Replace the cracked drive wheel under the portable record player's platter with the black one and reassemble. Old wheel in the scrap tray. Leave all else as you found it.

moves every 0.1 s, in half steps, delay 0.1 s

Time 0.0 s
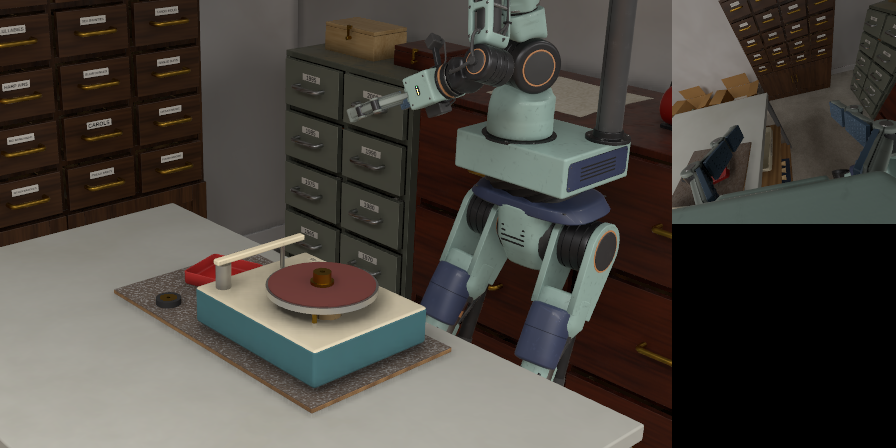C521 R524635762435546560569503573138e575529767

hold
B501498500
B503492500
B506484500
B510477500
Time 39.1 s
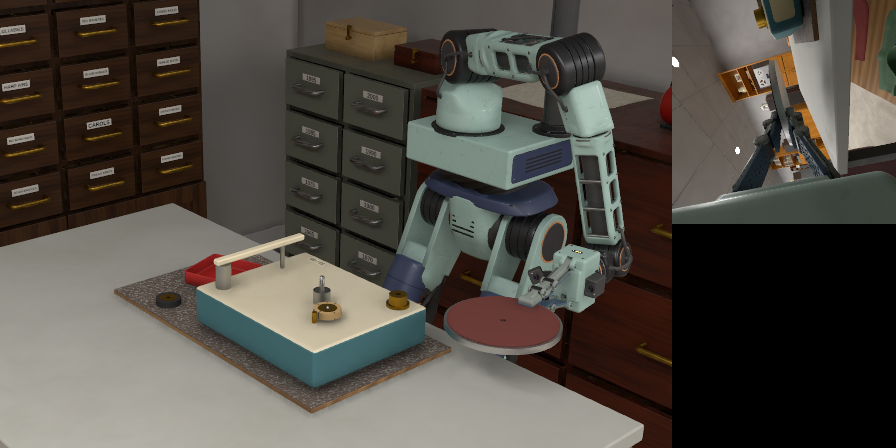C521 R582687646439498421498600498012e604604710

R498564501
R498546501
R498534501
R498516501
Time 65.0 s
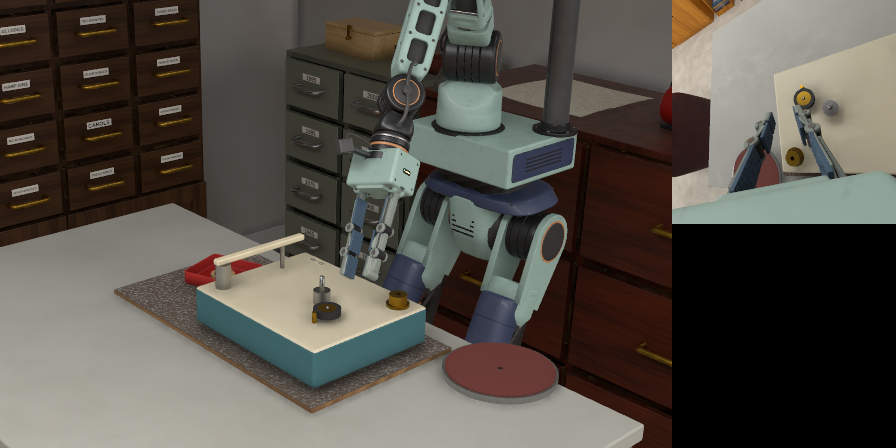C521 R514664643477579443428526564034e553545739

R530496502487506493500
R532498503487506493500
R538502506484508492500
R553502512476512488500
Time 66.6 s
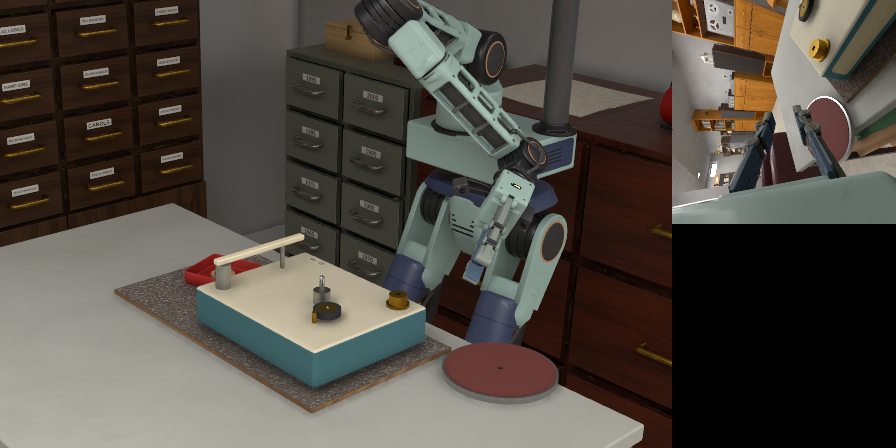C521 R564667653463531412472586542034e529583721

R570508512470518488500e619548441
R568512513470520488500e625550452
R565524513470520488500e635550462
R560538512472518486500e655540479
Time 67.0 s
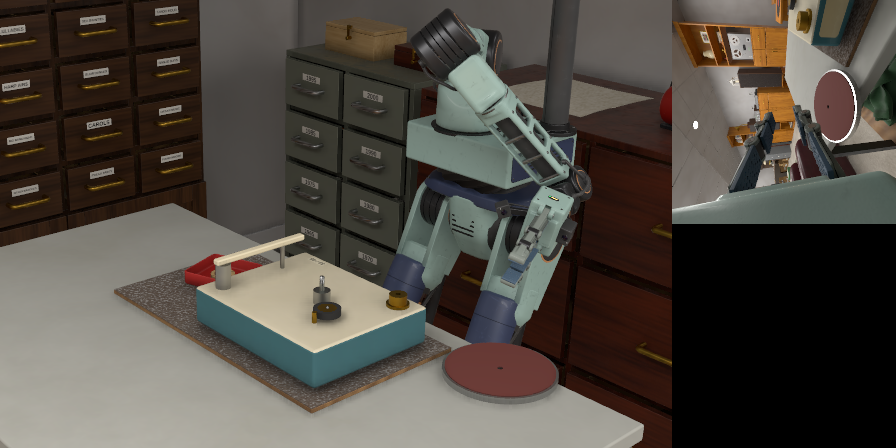C521 R580670655452513413486597521034e561596706

R546550507472518486500e659538493
R531556504473516488500e634550503
R515554503480512490500e590550506
R504542502491506495500e553530507
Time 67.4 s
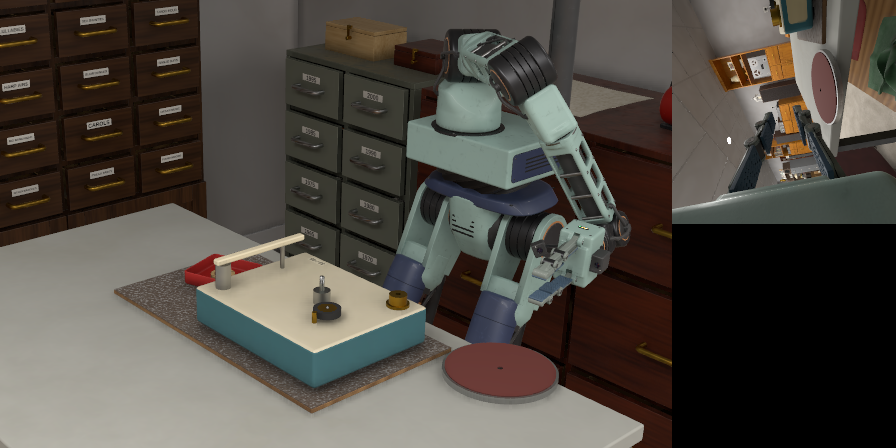C521 R589679656443500418495600503034e586603705

R500528500498502497500e539514508
R500514500e522500506
R500506500e516494505
Re507496502
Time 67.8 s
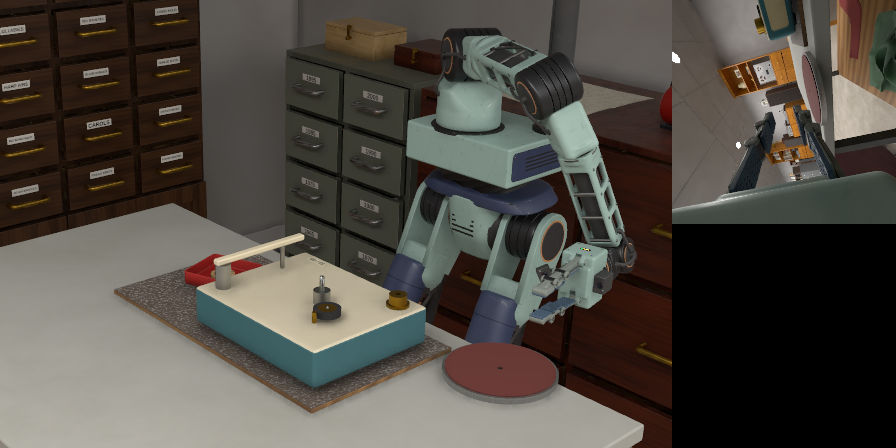C521 R589685656441497419498600498034e596608707

hold
hold
hold
R500512500e512506503
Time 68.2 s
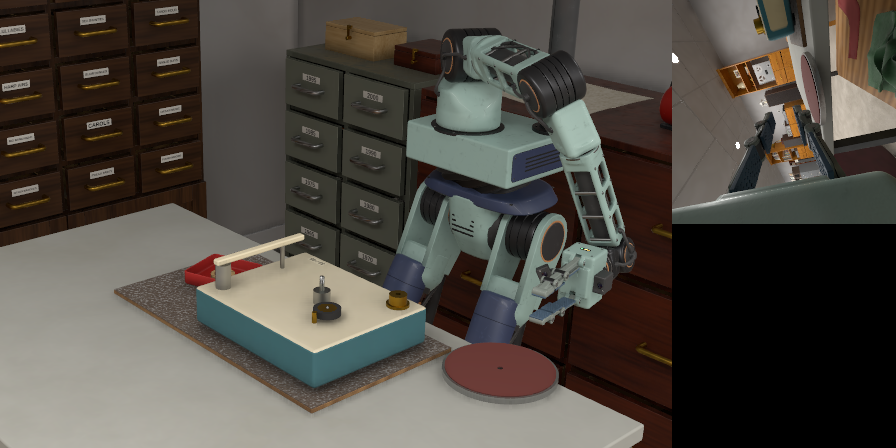C521 R589685656441497419498600498034e596607707

R500528500e532516508
R501548502500502500500e549526515
R500562500e556542517
R498564497e547544519
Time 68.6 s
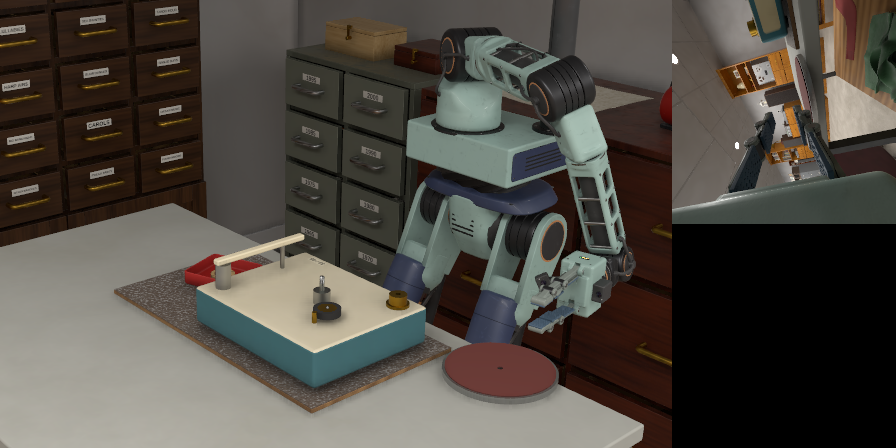C521 R589693656441497420498600498034e605613710

R493556491e535538516
R487536483e524522512
R482516476e508506504
R481502472e492496496
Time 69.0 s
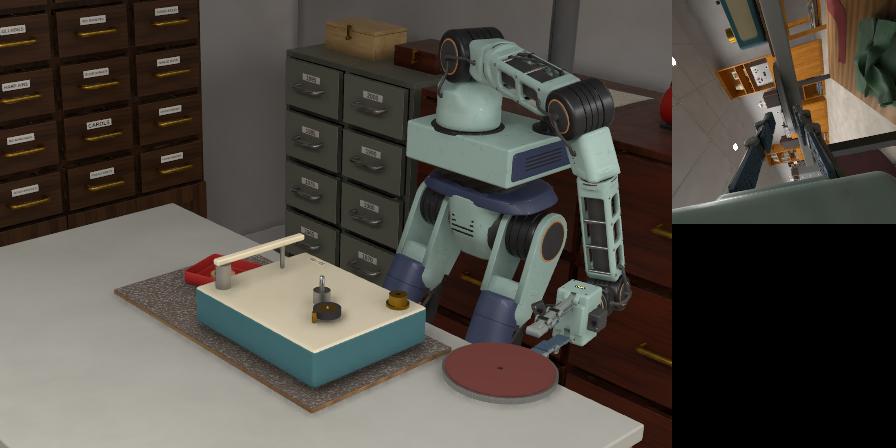C521 R588703654440497420498600498034e610619712

R480500470
R481500472
R484500479
R491500489
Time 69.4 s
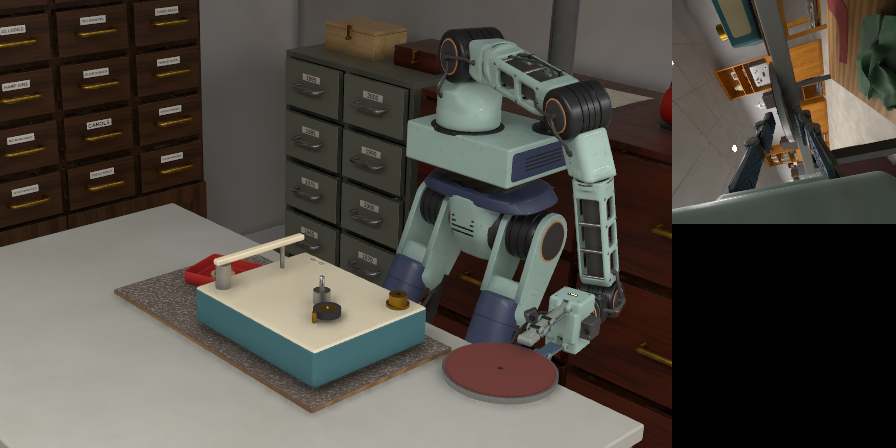C521 R583703647440497420498600498034e608619711

hold
hold
R500500500500500500466
hold
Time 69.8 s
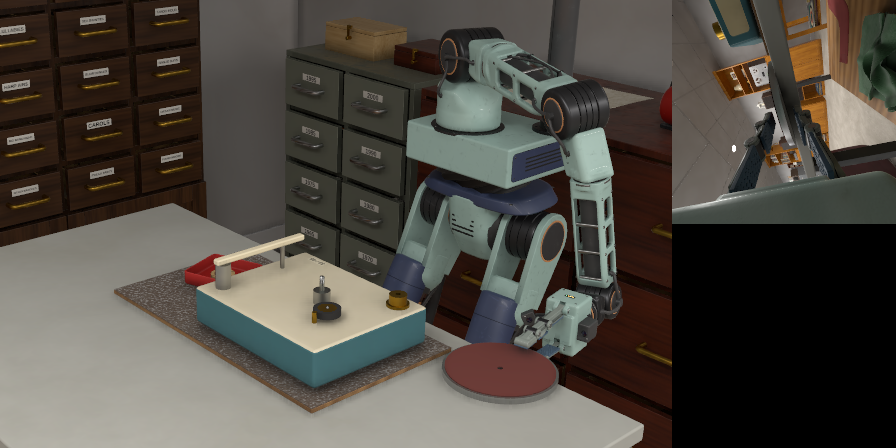C521 R582703647440497420498600498034e608619711

hold
hold
hold
hold
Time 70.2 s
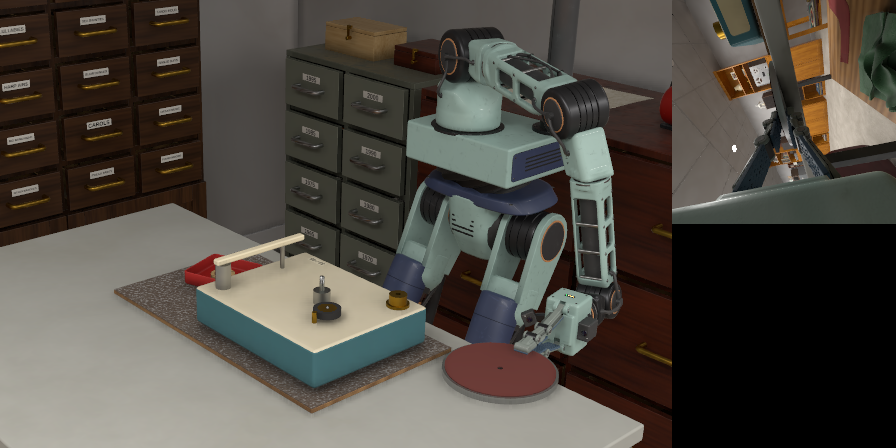C521 R582703646440497420498600498012e608619711

hold
hold
R501490502
R501474502
R502454499
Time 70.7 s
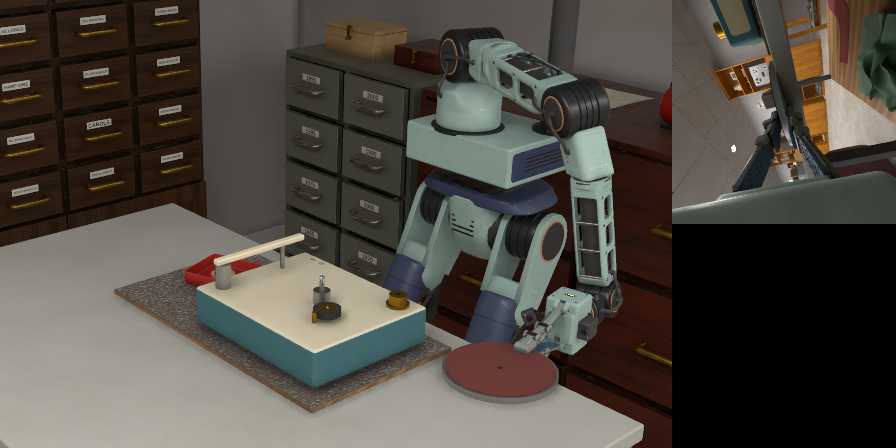C521 R582701647441499420499600500012e607616710

R500436497496502501500
R502414496496504501500
R500396497497506502500
R488392501495508504500e482412509
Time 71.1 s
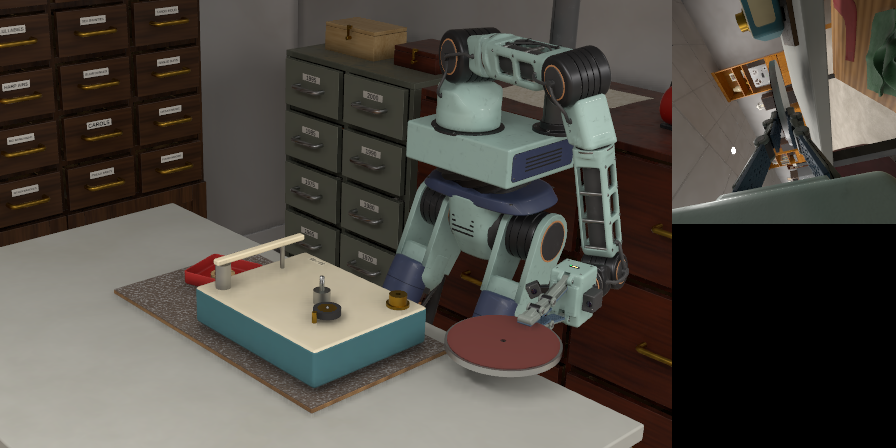C521 R583687646439500421500600500012e607605711

R469398506495508504500
R440424514495508504500
R417444521495506504500
R403472525495506504500
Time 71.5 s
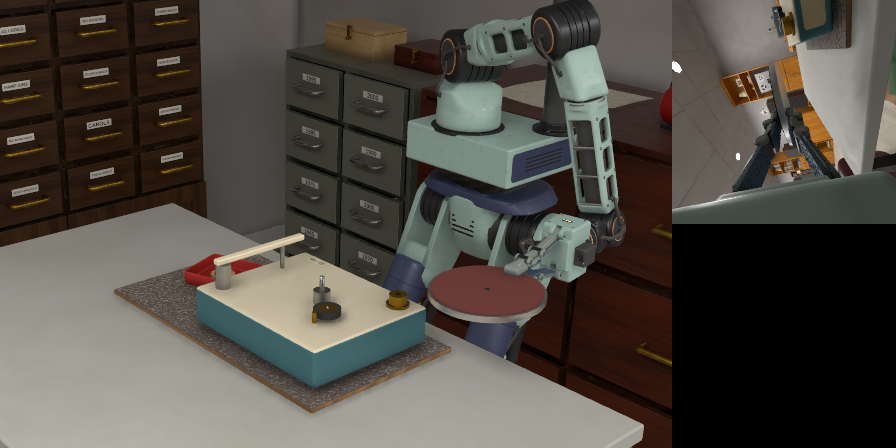C521 R571667650435500424500600500012e598583713

R398488525497508502500
R397496527497508502500
R398498528497508502500
R402498527497508502500
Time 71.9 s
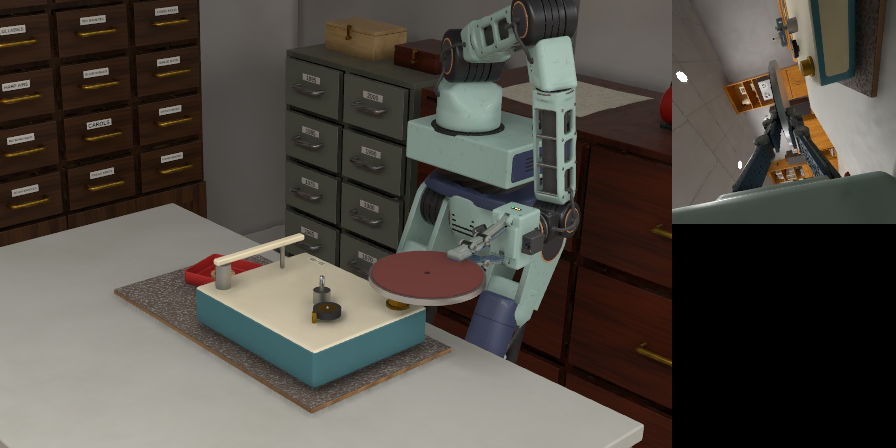C521 R549666656432500427500600500012e589579712

R401498526497508502500
R400498527497508502500
R400498527497508502500
R408498525497508502500
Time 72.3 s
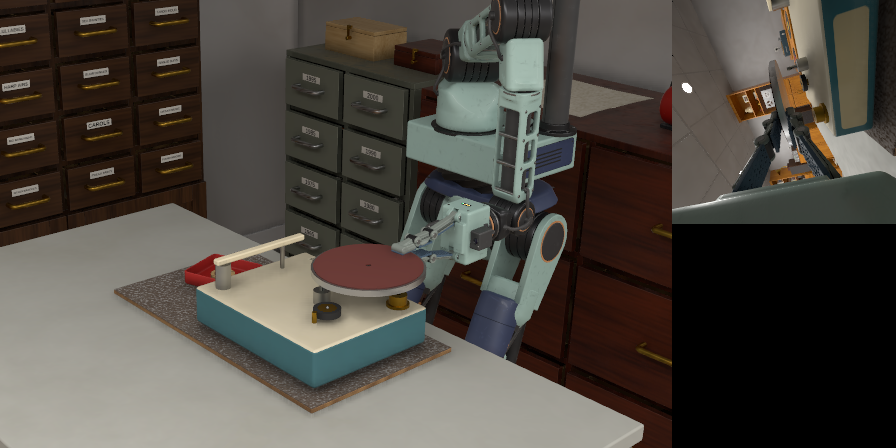C521 R527666662428499431500600499012e579579711

R422498523
R451508515498504504500
R473516508
R496514501
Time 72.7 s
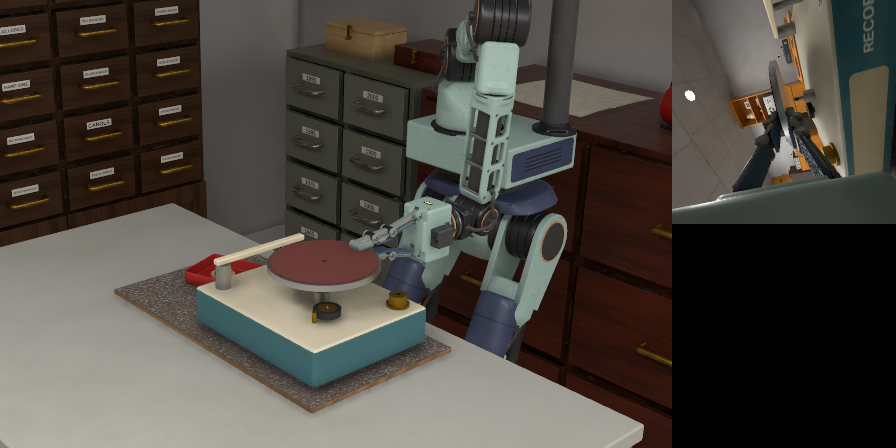C521 R515669665426499433499600499012e573582710

R500504500
hold
R500498500497500502500
hold
hold
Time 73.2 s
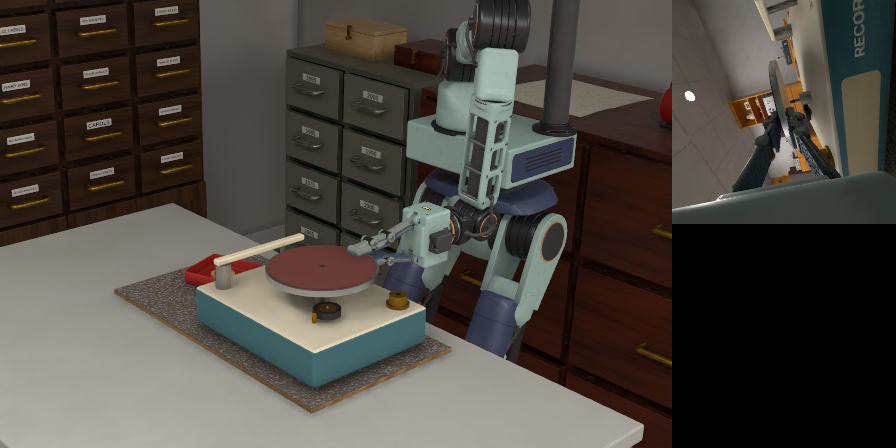C521 R515670665426499433499600499012e573583709

R501498502
R501502502495500504500
R501506502
R500508500
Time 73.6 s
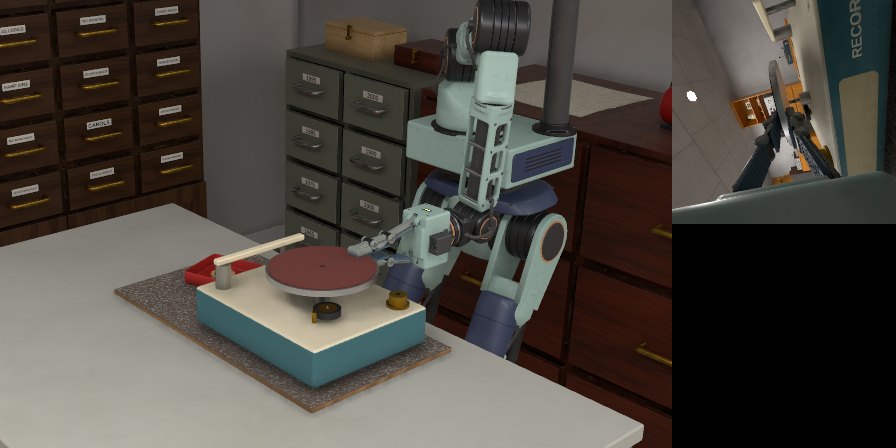C521 R515671665426497433498600498012e573585708

R500508500
R500510500
R501510502
R501508502
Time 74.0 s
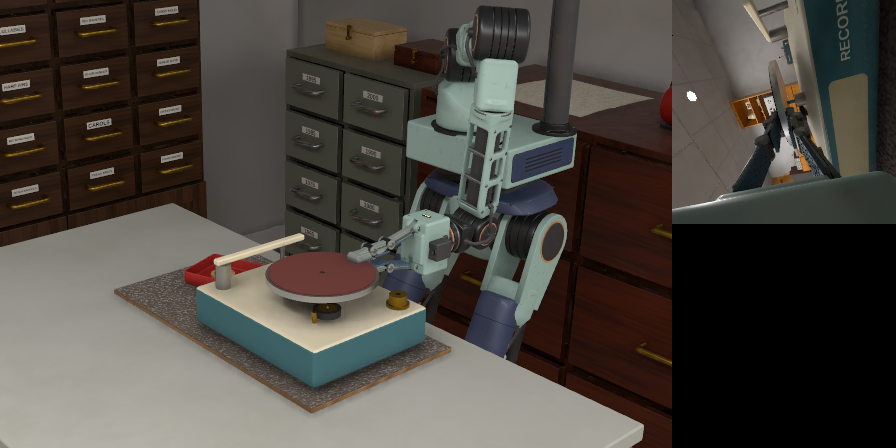C521 R515673665426498433498600498012e573587708

R500508500
R500508500500500503500
R498506501500500500500
R500502500502500499500
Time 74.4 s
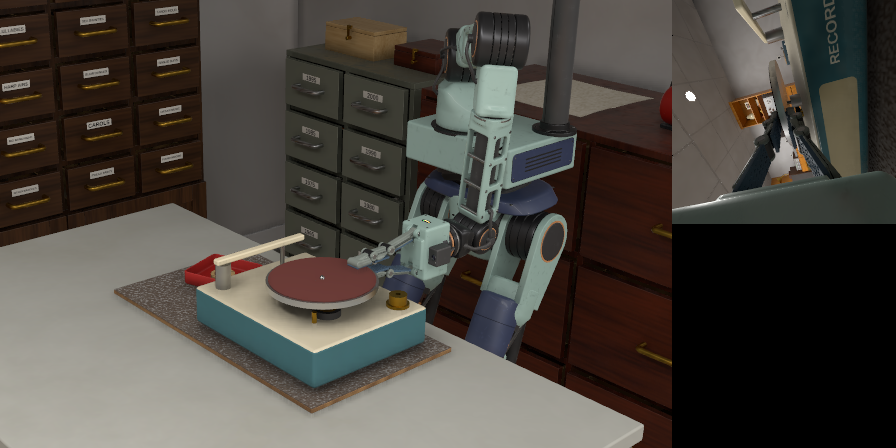C521 R515675665426499433499600499012e573589707

R500500500505500496500
R500498500505500494500
R500496500504500495500
R501500502502500499500
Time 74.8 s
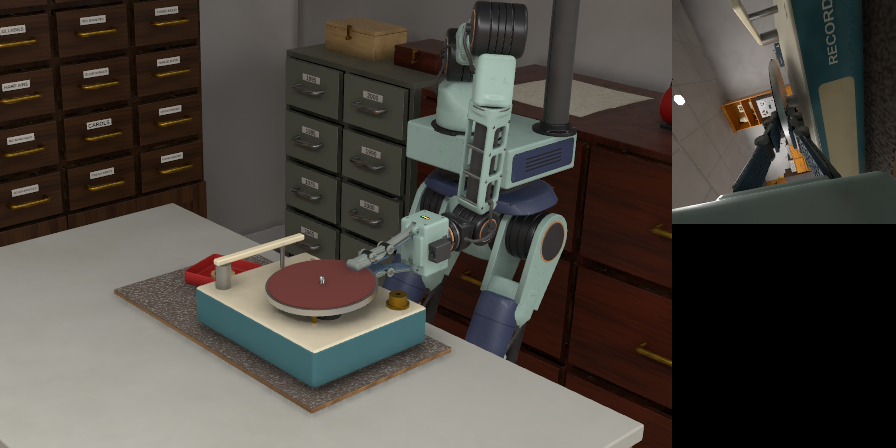C521 R515675665426505433504600503012e572585708

hold
R501502502500500500500
hold
R500498500497500502500
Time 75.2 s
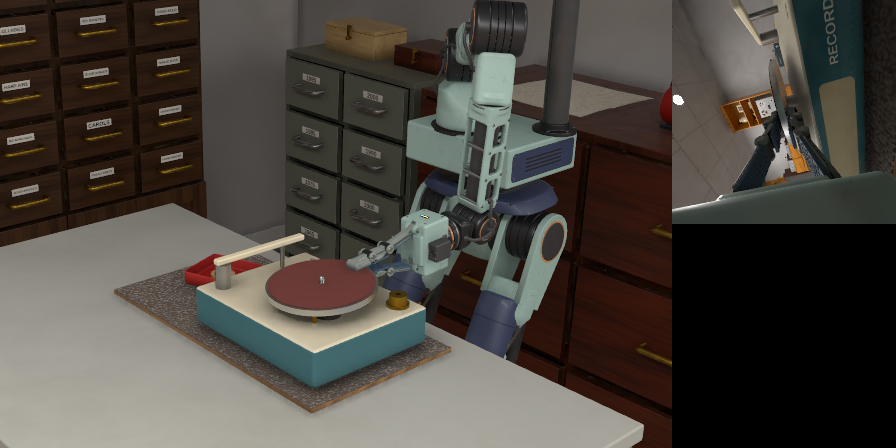C521 R515675665426505433504600503012e572584709

hold
hold
hold
hold
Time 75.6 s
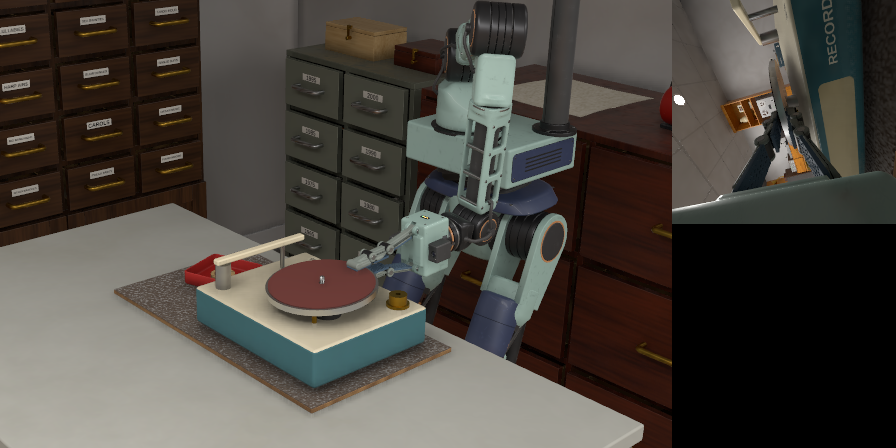C521 R515676665426505433504600503012e572585708

R500498500500500500516
hold
hold
R500502500
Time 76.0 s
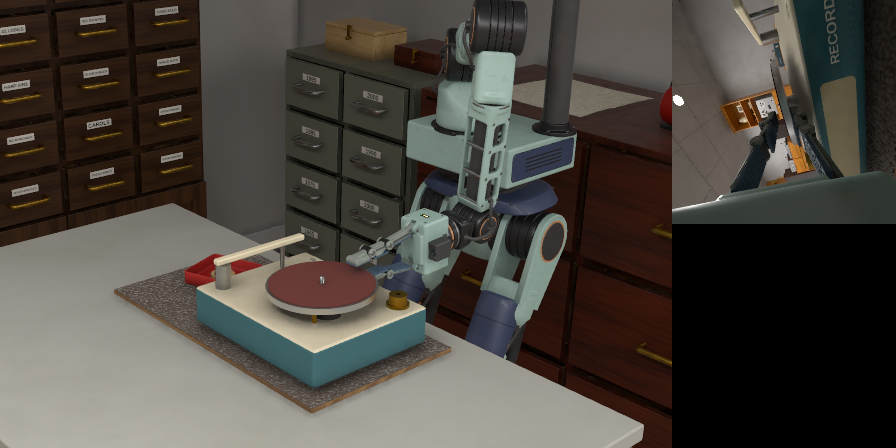C521 R515675665426505433504600503028e572584709

hold
hold
R509502508503500498500
R518502517505500496500
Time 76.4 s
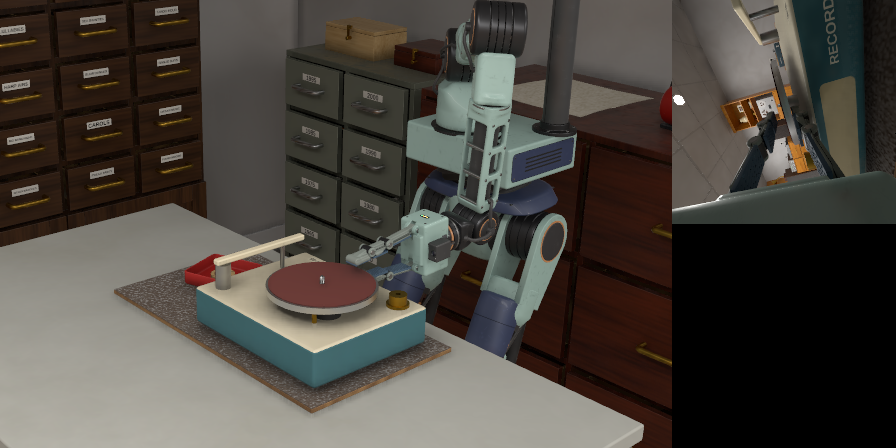C521 R515675666426505433504600503028e572585709

R523500520
R524500522
R523500523
R520500520503498498500
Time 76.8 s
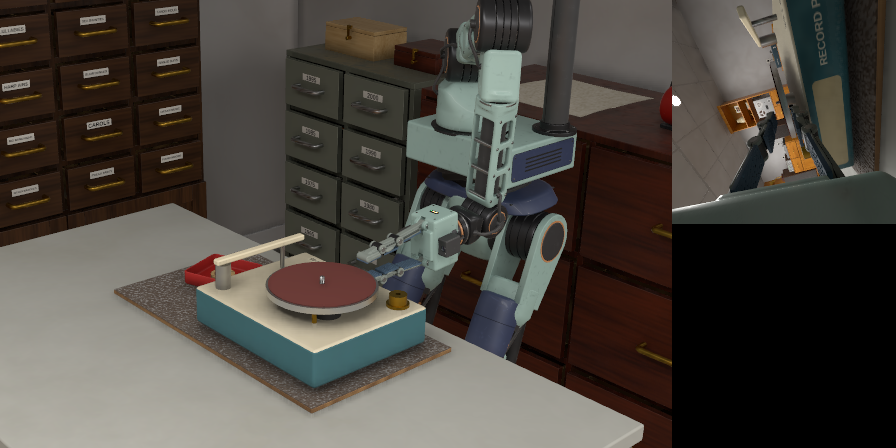C521 R521676671426507433506600505028e575583709

R518498517514494495500
R515492513521492491522
R516486511526488488500
R518484507530486487500
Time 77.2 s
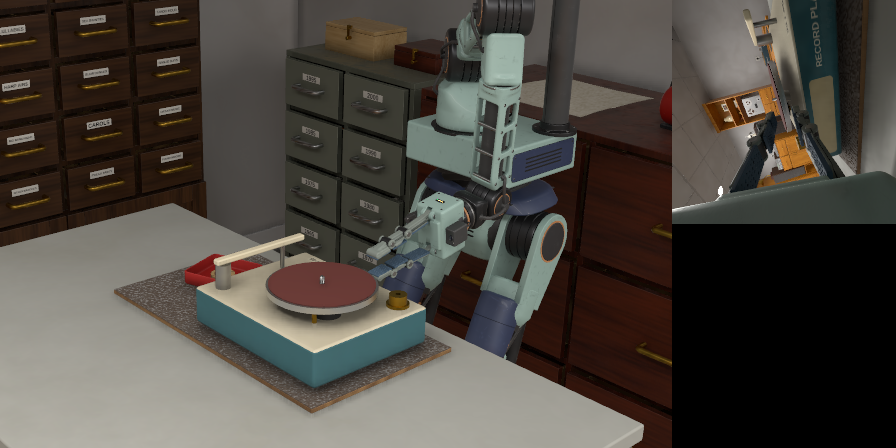C521 R524674674431522431511597519038e574572714

R517480499530486487500
R514478492532486486500
R511476484532486486500
R508474484532486486500
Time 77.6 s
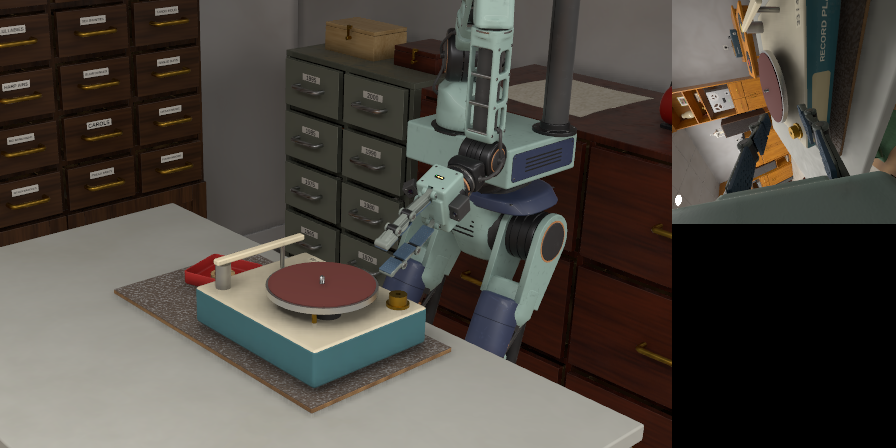C521 R527670673441542431517590540050e571556725

R507476482532486486500
R505476481532486486500
R507478479532486486500
R507480479532486486500
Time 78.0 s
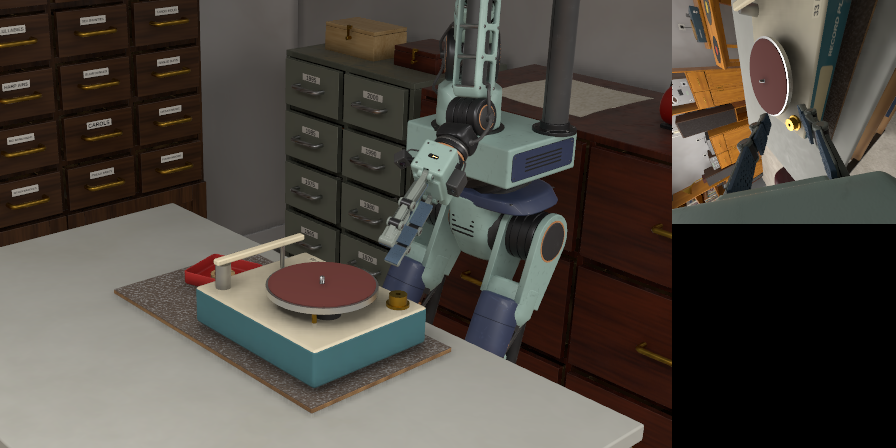C521 R528665669453563438521576562050e568541742

R507484482527488486500e525482529
R505490484526490488500
R506496488524490489500
R504502489518492491500
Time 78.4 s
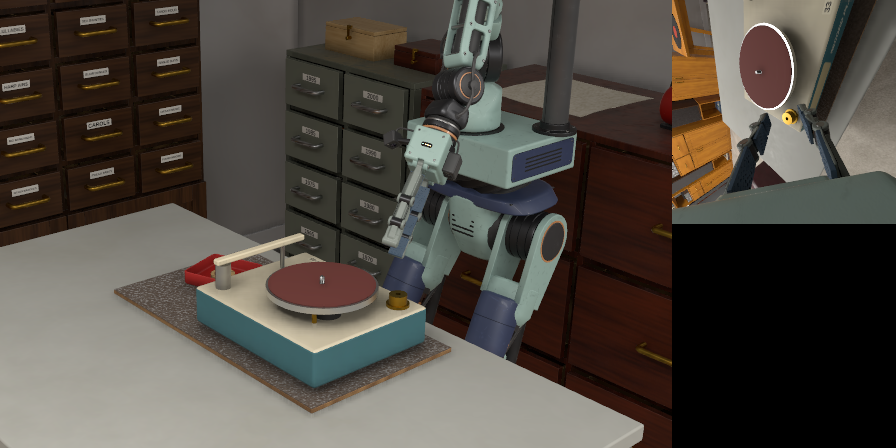C521 R529662665465579449522560577050e573536749

R505494484511492494500e602534472
R501490484508494497500e590536473
R501488484510496497500e564532478
R498496491512496496500e534526479
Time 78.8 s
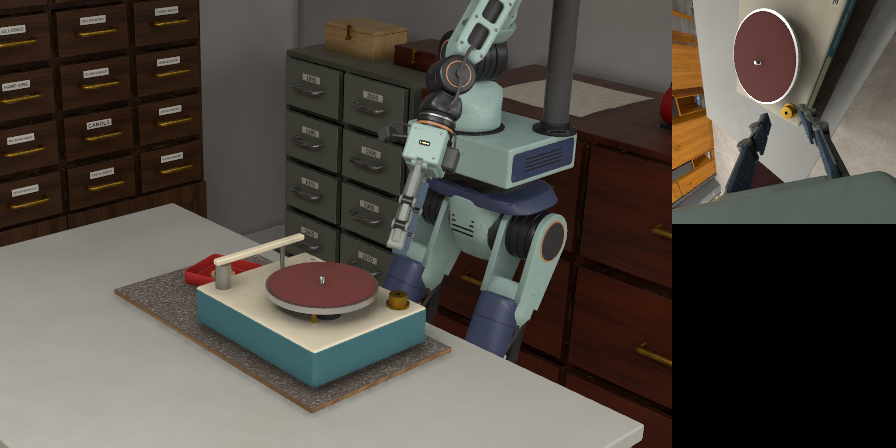C521 R530660662472585455520551583050e592542743

R498496484515494493500e524530472
R500496474523490490500
R500498470530488487500
R497500470532486486500
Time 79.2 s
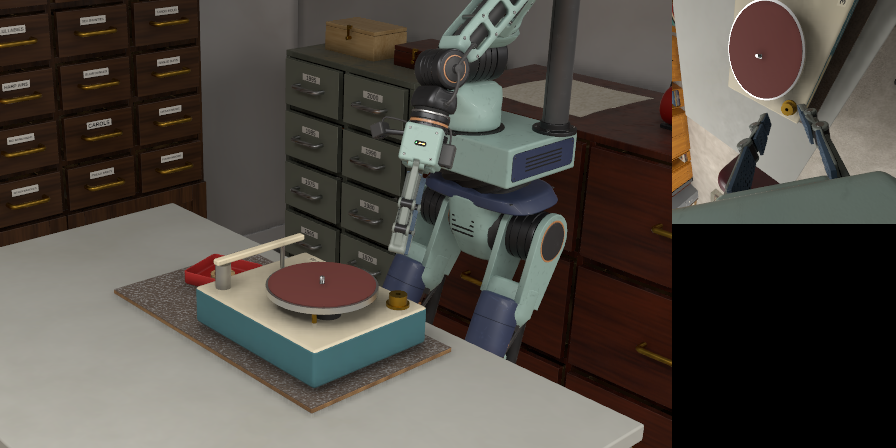C521 R530659658480592466518537591050e598549737

R497504470532486486500
R499510473531486484500
R500518480529486485500
R497520487527486486500
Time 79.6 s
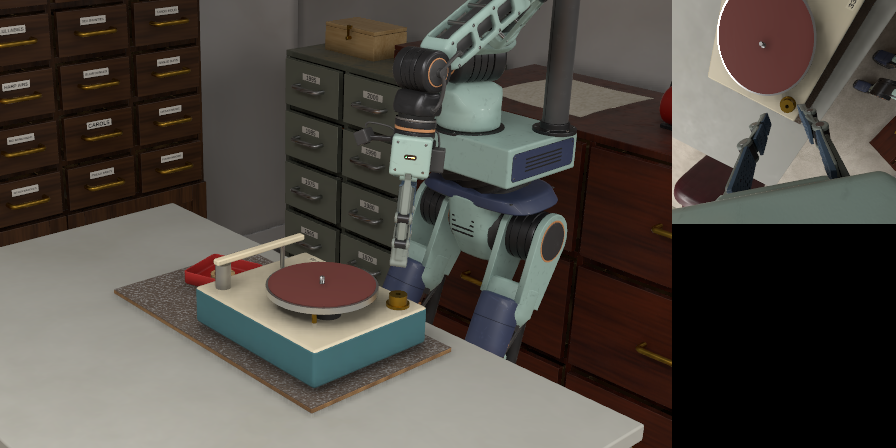C521 R530661651494599491510510599050e589564721

R498522491521490488500
R500522497512494493500
R500518500
R500510500
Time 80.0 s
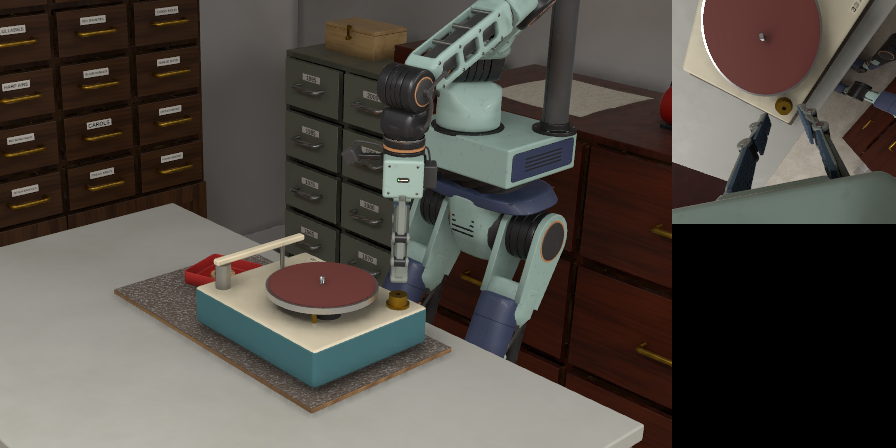C521 R529665651500600502505498600050e583571715

R500506500
hold
hold
hold
R500514500
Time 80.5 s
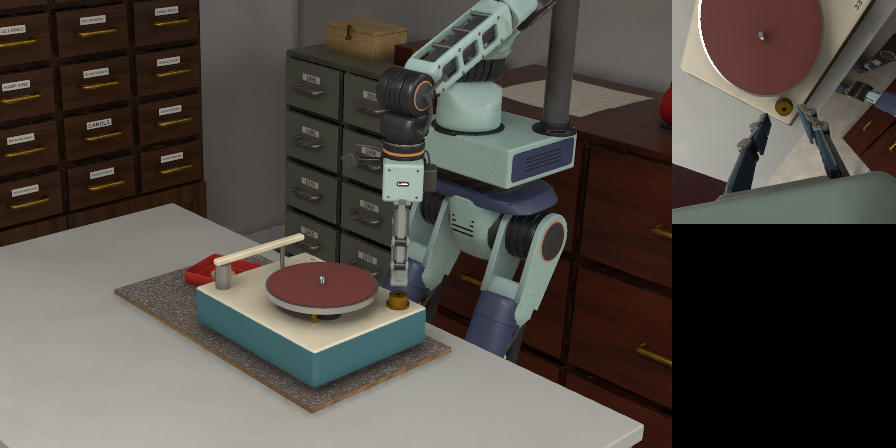C521 R529666650500600502505498600050e583572715

R501528502
R501538502
R501538502
R500534500
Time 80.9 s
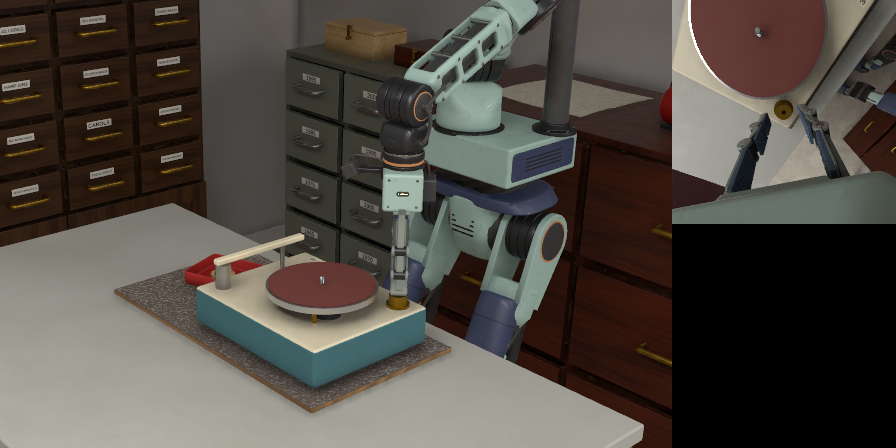C521 R529671651500600502505498600050e583574714

R500526500
R500514500
hold
hold
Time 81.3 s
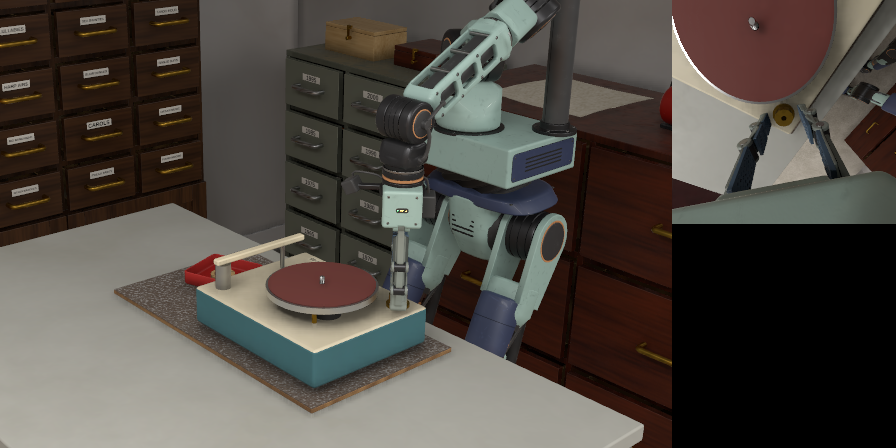C521 R529677651500600502505498600050e583576713

R500500500500500500467
hold
hold
hold
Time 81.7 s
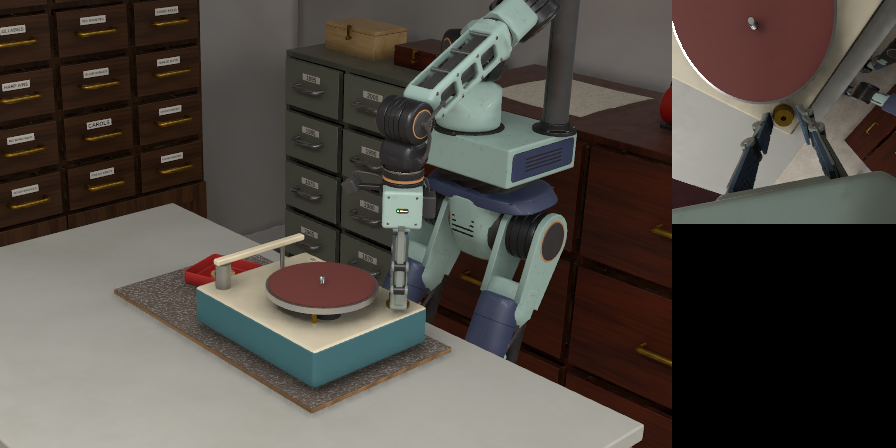C521 R529677651500600502505498600030e583576713

hold
hold
hold
hold
R500486500
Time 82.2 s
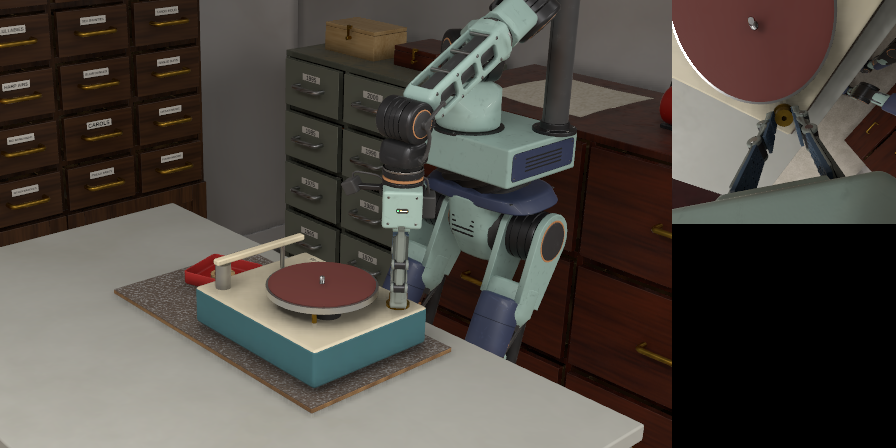C521 R529677651500600502505498600028e583576713

R500470500500498500500
R500458500500494500500
R499454498500486500500
R499452498500476500500
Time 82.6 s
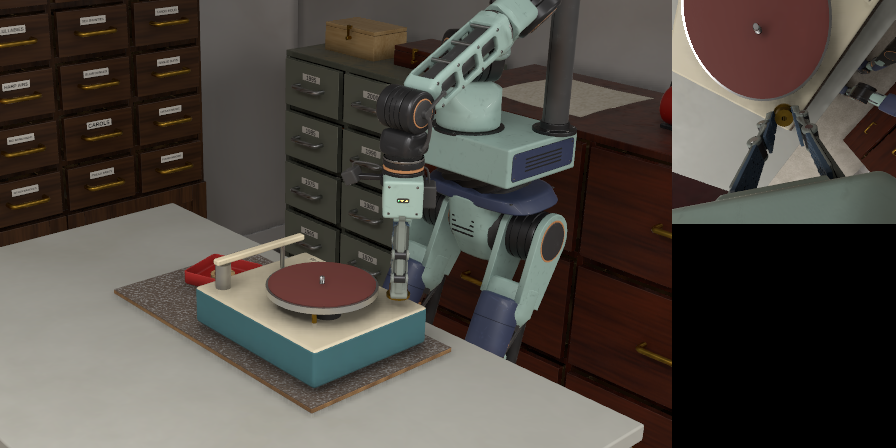C521 R529671651500600501503499600028e583574714

R494450499500468500500
R483454501500464500500
R467462500500462500500
R454478500499462498500
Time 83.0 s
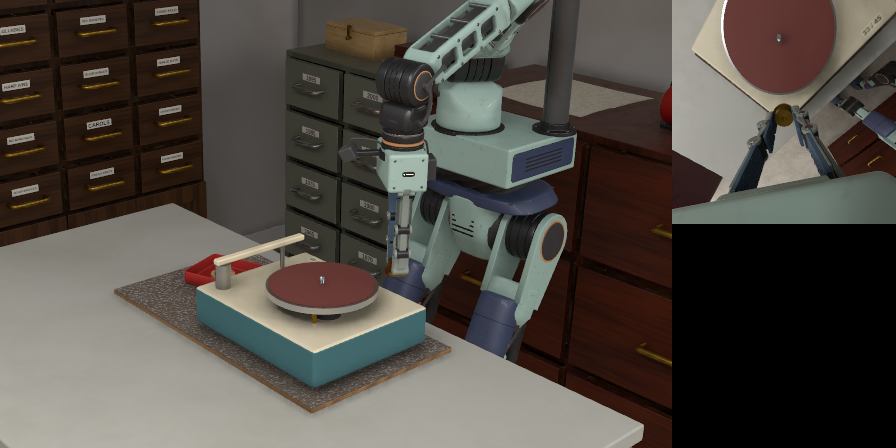C521 R528661651499600502481498598028e581569716

R450488501499464498500
R450496501500464500500
R450498501500464500500
R447500500498462501500
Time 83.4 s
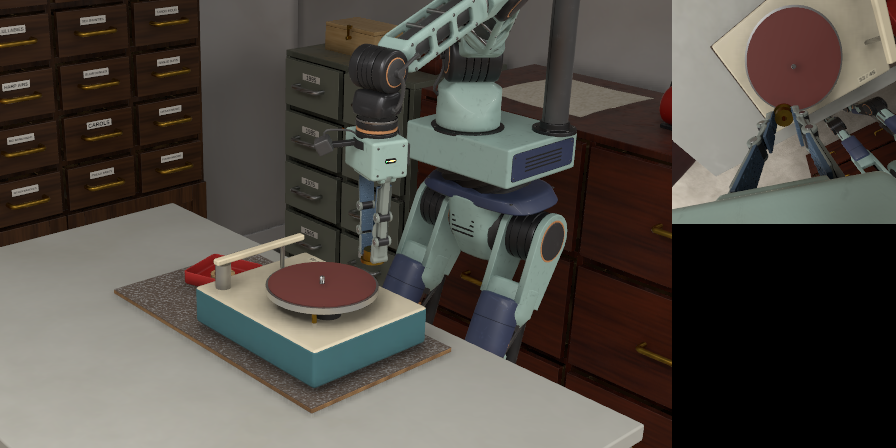C521 R516658651499600502451498587028e570569716

R444500500498462501500
R447500500498464501500
R450502501500464500500
R456510501500466500500
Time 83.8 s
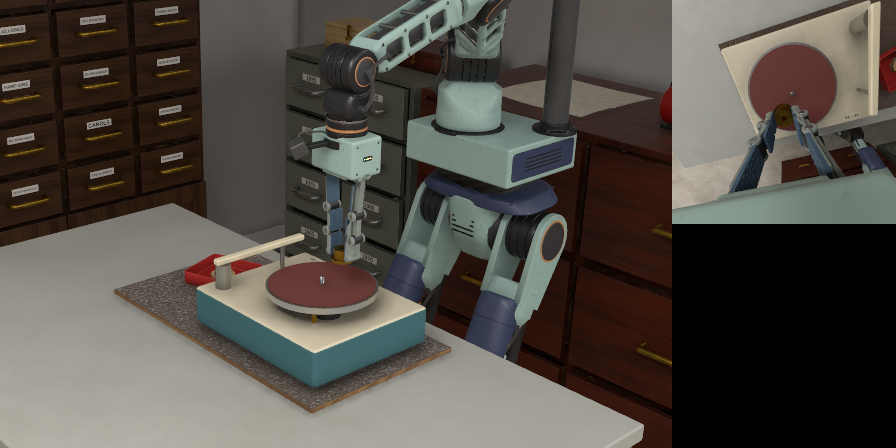C521 R506658651499600501431498573028e564570715

R464518500498468501500
R480524500498478501500
R493522501498490501500
R500516500
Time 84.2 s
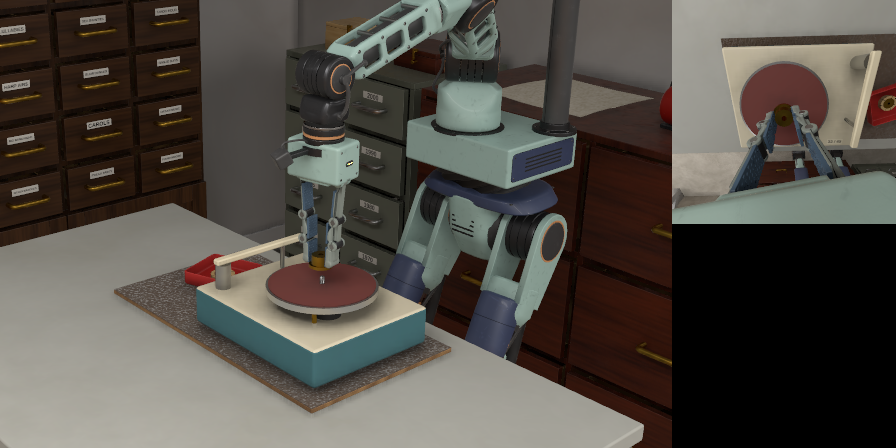C521 R498662652499600501416498555028e557574715

R502508499500500500500
hold
hold
hold
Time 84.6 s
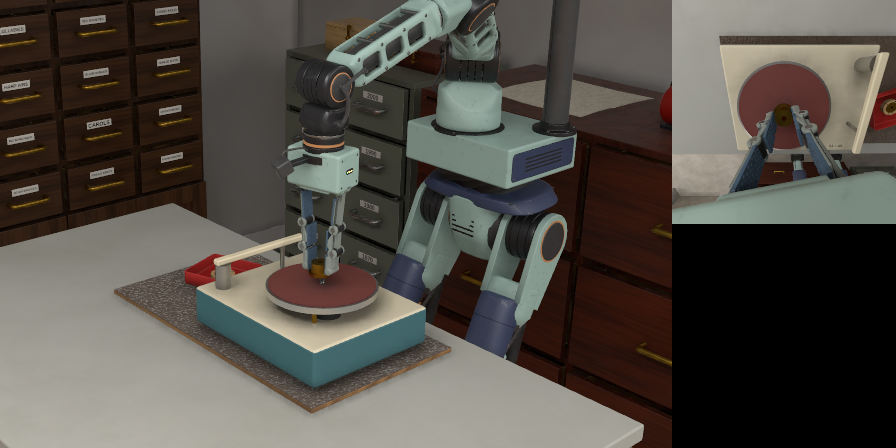C521 R498664652498600501416498554028e557574714

R502500503
R504502505
R504506505
R502508503
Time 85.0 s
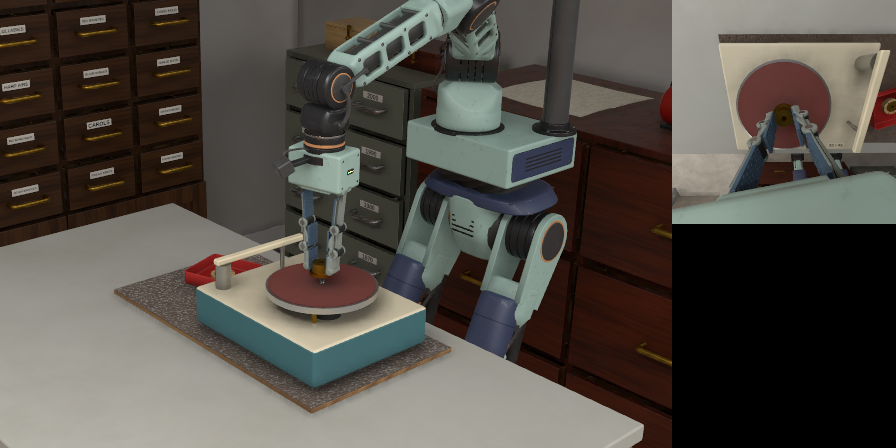C521 R499665652498600501416498554028e558573715

R501512502
R500514500
R500514500
R500512500
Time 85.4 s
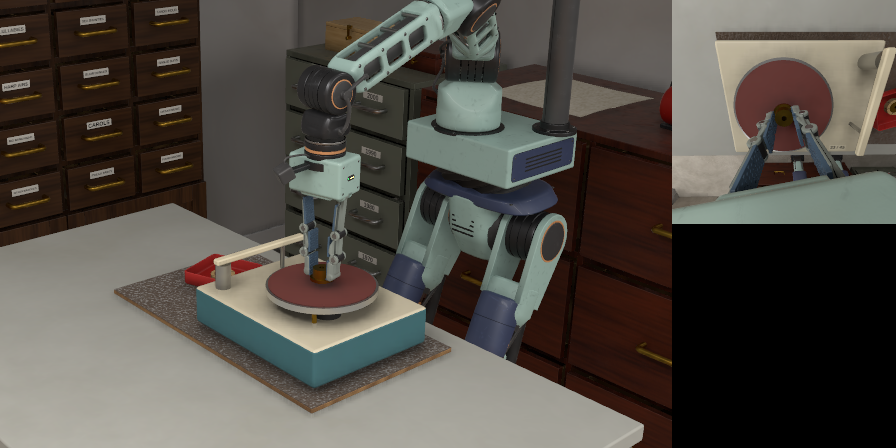C521 R499667652499600500416499554028e558574714

hold
hold
R500506500502512499500
R500506500502528499500
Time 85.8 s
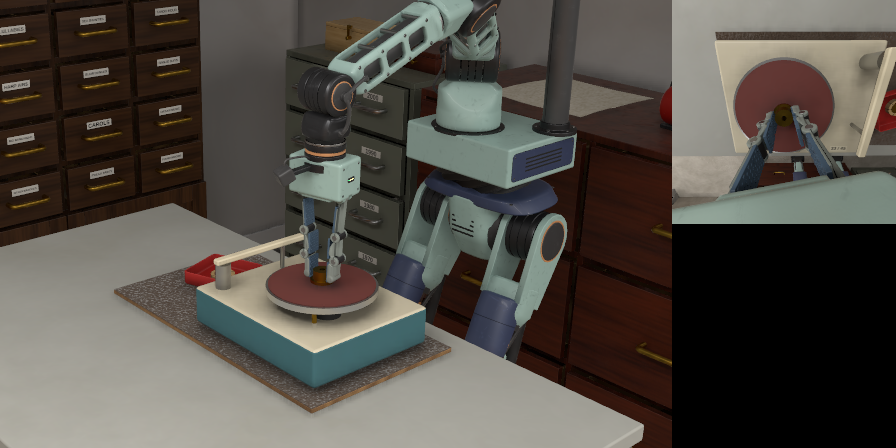C521 R499667652499600500418499557028e558575714

R501508502502562499500
R501508502503594500500
R500508503503612500500
R500508503502614499500
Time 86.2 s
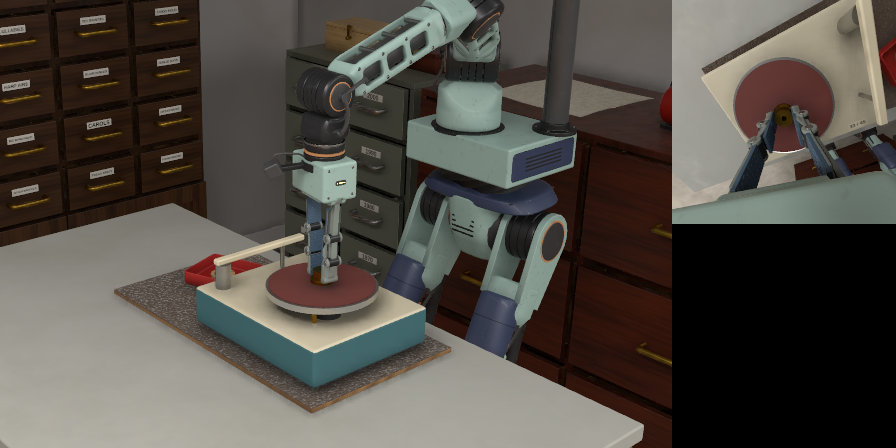C521 R499667652499600501465499594028e560578712

R500508503502614499500
R500508503503616500500
R500508503504614499500
R500508503503614498500
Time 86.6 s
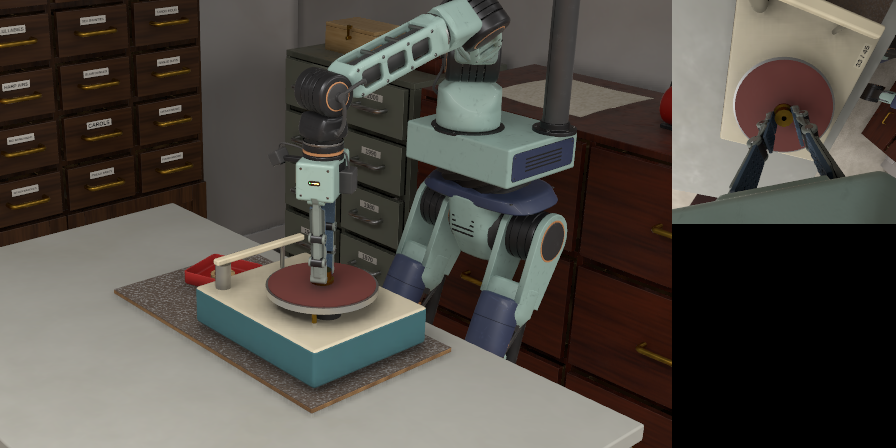C521 R499667652500600501547499588028e562581710

R500508503503612498500
R500508503503616498500
R500508503503614498500
R500508503503612498500
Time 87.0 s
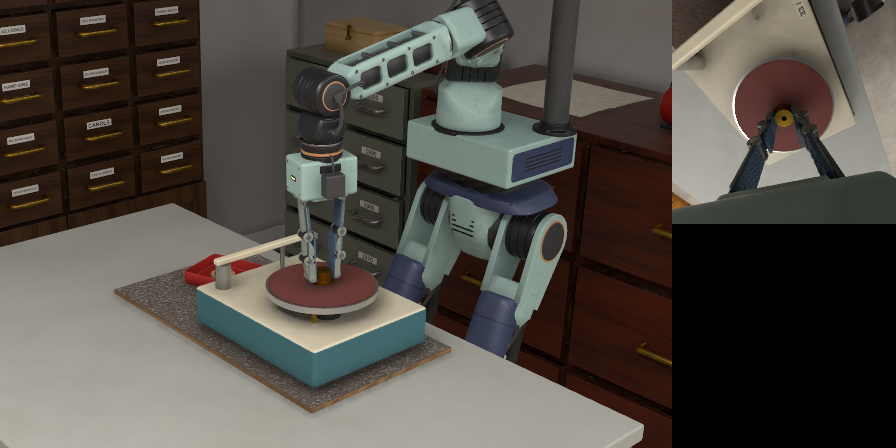C521 R499667652501600499597499524028e565584709

R500508503503612498500
R500508503503608498500
R500508503502578499500
R500508503502546499513
